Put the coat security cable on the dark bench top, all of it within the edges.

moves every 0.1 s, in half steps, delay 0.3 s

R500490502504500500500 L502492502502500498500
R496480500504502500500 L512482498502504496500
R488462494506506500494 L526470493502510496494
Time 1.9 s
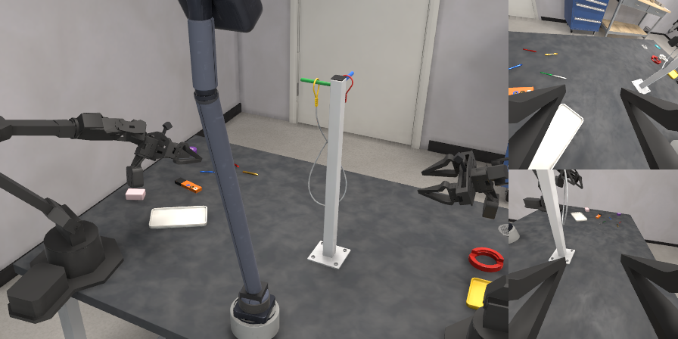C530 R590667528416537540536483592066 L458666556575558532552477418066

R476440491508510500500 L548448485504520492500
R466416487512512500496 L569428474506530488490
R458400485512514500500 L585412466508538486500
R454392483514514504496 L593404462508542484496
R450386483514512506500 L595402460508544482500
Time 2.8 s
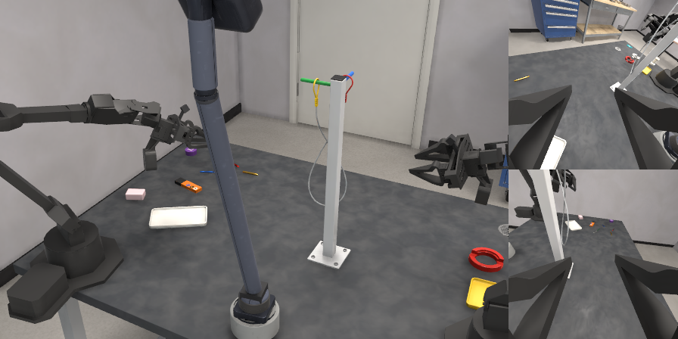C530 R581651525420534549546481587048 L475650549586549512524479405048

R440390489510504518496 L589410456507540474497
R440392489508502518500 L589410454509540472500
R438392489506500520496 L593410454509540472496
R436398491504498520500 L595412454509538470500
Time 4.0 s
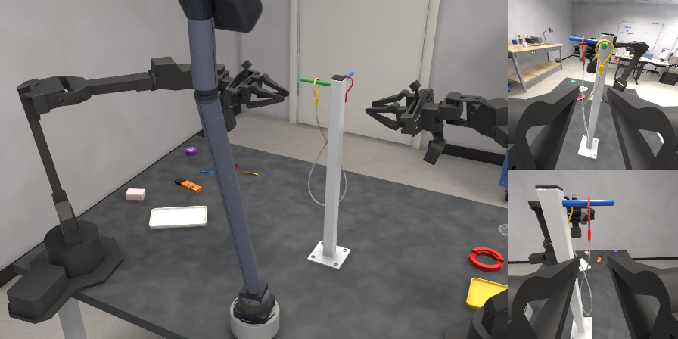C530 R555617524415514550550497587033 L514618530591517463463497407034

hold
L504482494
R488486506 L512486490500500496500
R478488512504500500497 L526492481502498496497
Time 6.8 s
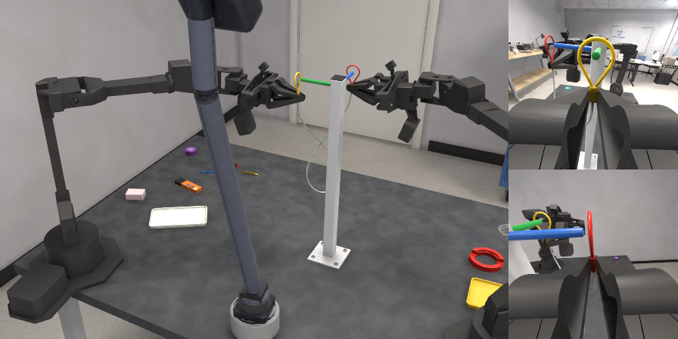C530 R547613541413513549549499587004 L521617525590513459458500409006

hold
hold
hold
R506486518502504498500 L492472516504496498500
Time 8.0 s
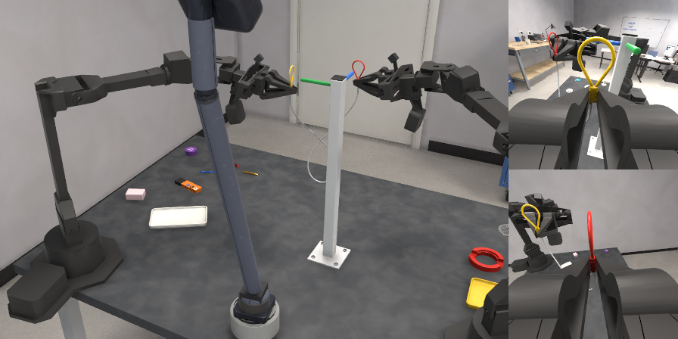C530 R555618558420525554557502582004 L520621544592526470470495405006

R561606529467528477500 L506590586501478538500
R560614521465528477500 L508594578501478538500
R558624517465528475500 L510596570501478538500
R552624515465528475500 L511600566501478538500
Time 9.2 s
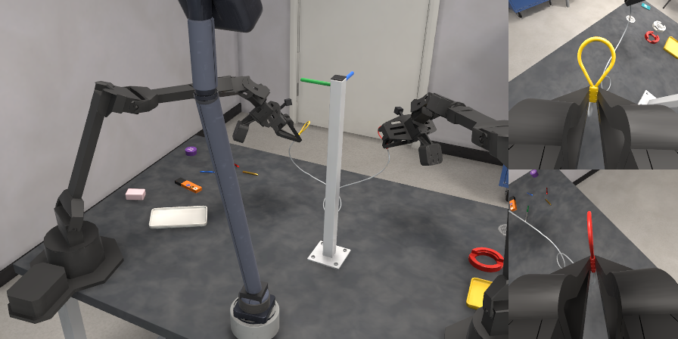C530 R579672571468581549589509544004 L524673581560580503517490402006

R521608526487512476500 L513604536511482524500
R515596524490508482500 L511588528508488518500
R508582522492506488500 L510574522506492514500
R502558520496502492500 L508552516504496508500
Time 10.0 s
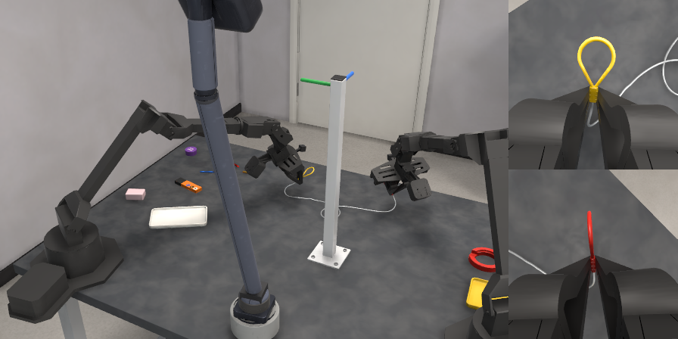C530 R586707575493593535595495531004 L525708591534592518536505407006

hold
hold
R496486512
R496486512506500500526 L510480504502500496525
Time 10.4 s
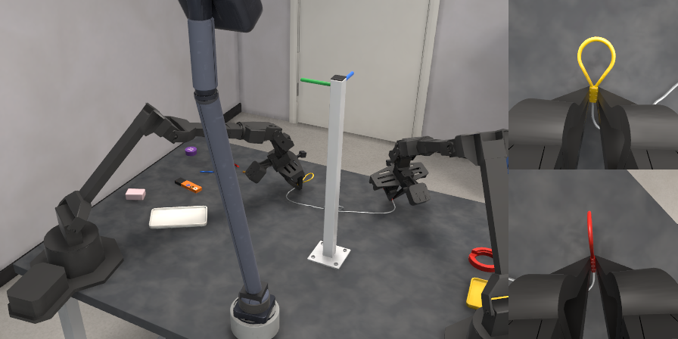C530 R586710575494594534595495531004 L525711592532593518537505407006

hold
hold
hold
hold
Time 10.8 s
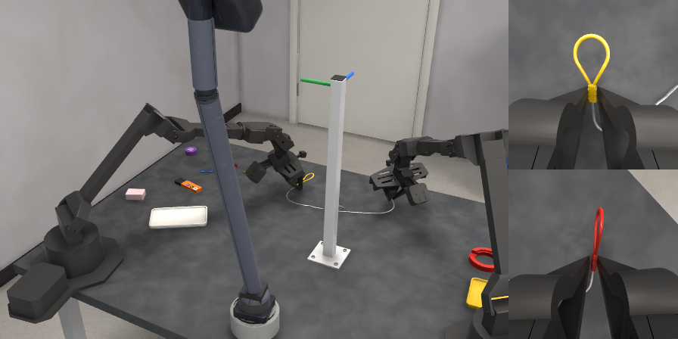C530 R586710576495594534595494531017 L525711592532593518537505407018

R496486510504500502500
R496482508504500502506 L506476502502500496506
R498462502506500502500 L502456500504500494500
R500438494510500502500 L496430494
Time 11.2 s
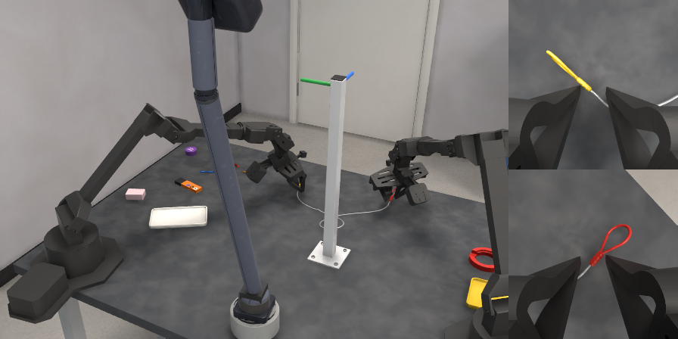C530 R586710576495594534595494531030 L525711592532593518537505407031

R504408480514500502500 L482398488506500492500
R505374468518500504518 L472360483508500488517
R505352454522500504500 L461336475
R505348442522500506519 L453332471508500486518
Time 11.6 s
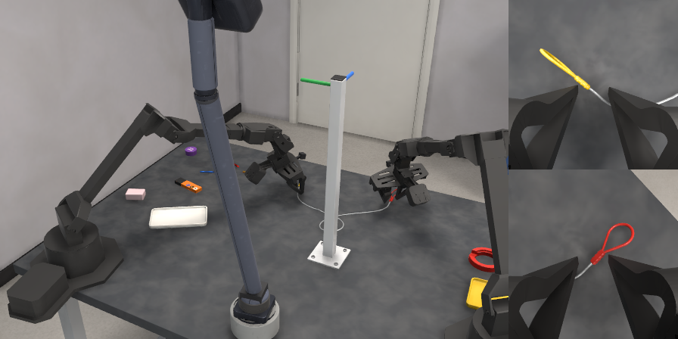C530 R586709574495594533595495531036 L523711591530594517537505407037

R506352432522500506500 L447338467508500486500
R508360432522500506503 L447348465508500486504
R509380444520500504500 L453370469508500486500
R507404458518500504500 L463396477
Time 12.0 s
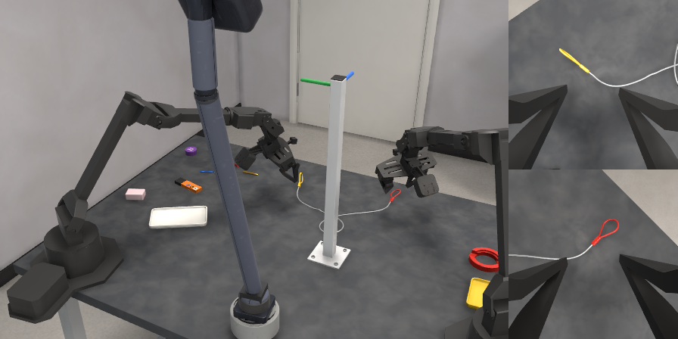C530 R587693565493592539595494530064 L516694587533592519537506407063

R503432474 L478422484
R502450486
hold
hold
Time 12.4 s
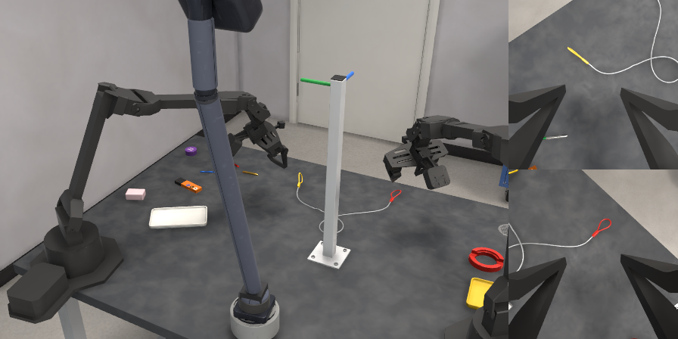C530 R589682558492589545595493530065 L510683583535591520537506407066

hold
R500464498
hold
hold
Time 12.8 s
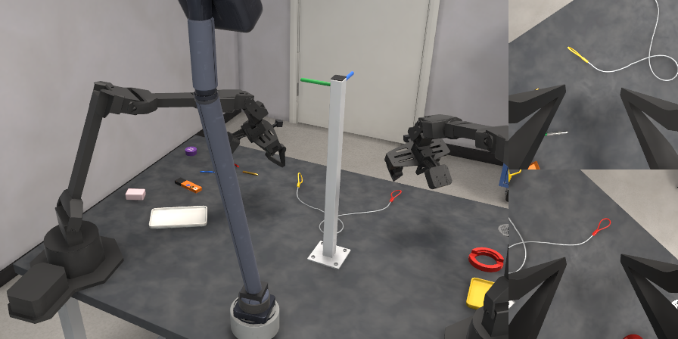C530 R589681557492589545595493530065 L509683583535591520537506407066

hold
hold
hold
hold
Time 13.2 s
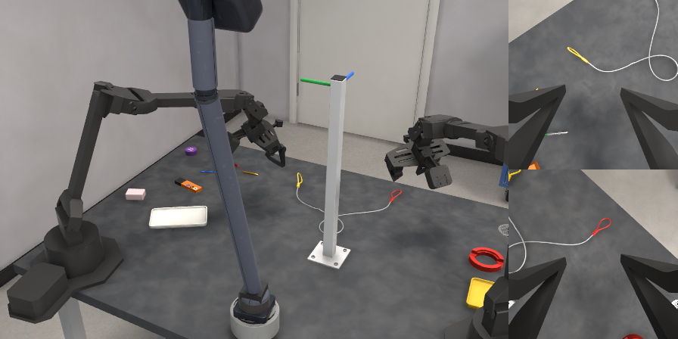C530 R589682557492589545595493530065 L509683583535591520537506407066

hold
hold
hold
hold
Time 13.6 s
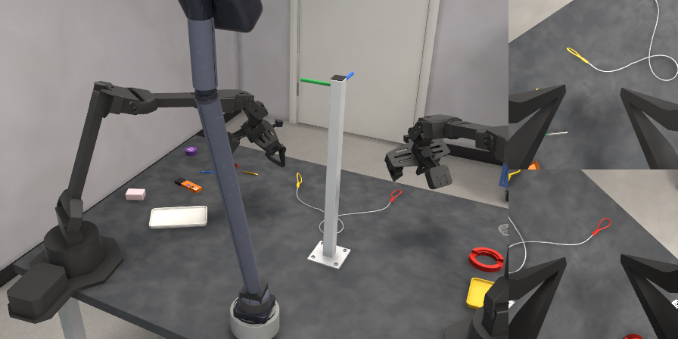C530 R589682557492589545595493530065 L509683583535591520537506407066

hold
hold
hold
hold
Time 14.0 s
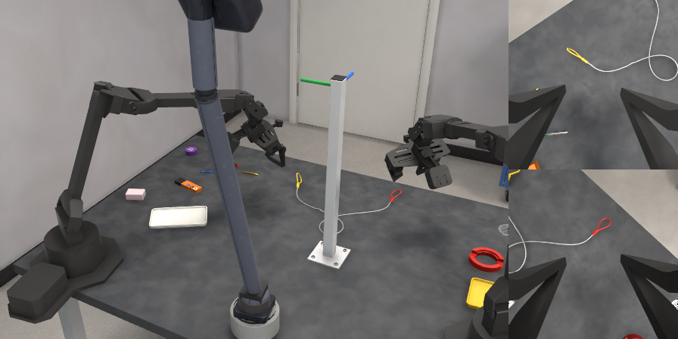C530 R589682557492589545595493530065 L509683583535591520537506407066

hold
hold
hold
hold
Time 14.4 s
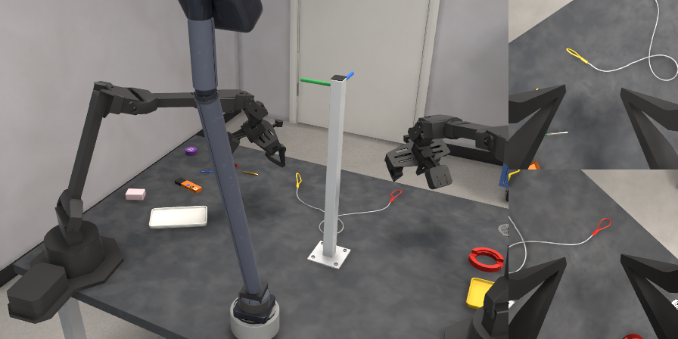C530 R589682557492589545595493530065 L509683583535591520537506407066

hold
hold
hold
hold
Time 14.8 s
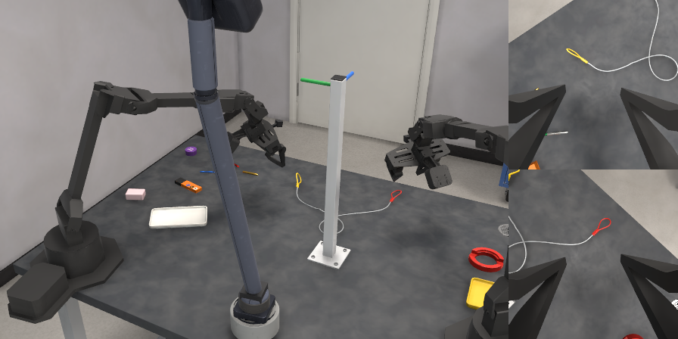C530 R589682557492589545595493530065 L509683583535591520537506407066

done
